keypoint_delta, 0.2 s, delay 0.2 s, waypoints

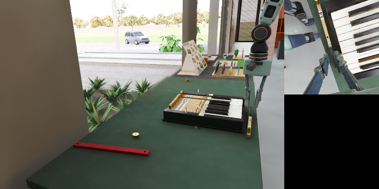R 447 339 827, 0 100 0, -89 -1 46, 20. Base. Camera 405, -2 32 95, 100 5 0

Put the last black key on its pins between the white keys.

R500529499504500498496500502 B500500500
